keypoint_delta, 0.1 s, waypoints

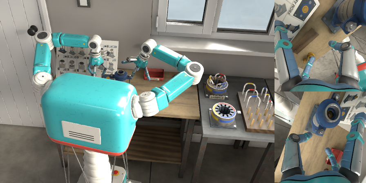R 4 1040 1413, -34 93 15, 40 0 92, 53, tips 0 -37 123, 95 0 110, 0 29 123, -95 0 110. L -231 1067 1435, 0 100 -1, 100 0 -10, 55, tips 0 37 123, 96 0 109, 0 -31 124, -97 0 108. Camera 1247, 1 65 76, 100 -2 0

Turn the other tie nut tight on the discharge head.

R501511515495490486445490462t500512500i502500498m500492500r498500498 L499500500482499501522500497t500488500i500500500m500509500
